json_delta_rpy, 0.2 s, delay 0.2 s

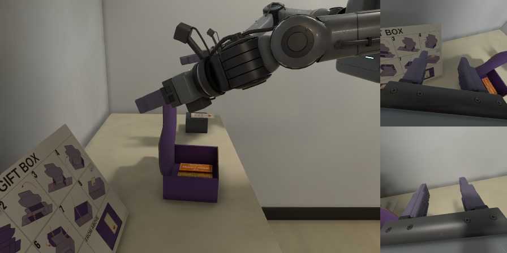R 622 -301 373, 97 4 -22, 3 -100 -6, 58. L 696 338 366, 73 -53 -43, -56 -83 7, 59. Base. Camera 655 909 510, -5 -94 -33, -100 5 3

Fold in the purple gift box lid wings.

{"right": {"position": {"x": 2.2, "y": 18.6, "z": 3.2}, "rotation": {"roll": -6.9, "pitch": -2.5, "yaw": 7.7}}, "left": {"position": {"x": -0.3, "y": -31.9, "z": 6.3}, "rotation": {"roll": 2.1, "pitch": -9.4, "yaw": -2.0}}}
